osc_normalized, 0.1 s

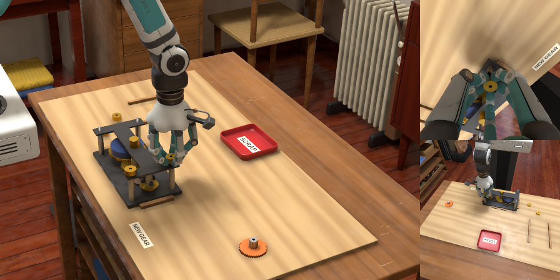R 475 -22 870, 0 0 -100, -94 35 0, 19, tips 0 -17 145, 17 -7 147, 11 14 146, -10 14 146, -16 -4 146. Base. Camera -70 -1248 1748, 39 75 -53, 89 -46 1

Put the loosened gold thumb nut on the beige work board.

[0.000, 0.000, 0.000, -0.001, 0.001, 0.023, 0.95, 0.000, 0.000, 0.000, 0.000, 0.006, 0.000, 0.000, 0.000, 0.000, 0.000, 0.000, 0.000, -0.005, -0.007, 0.011, 0.000, 0.000, 0.000]
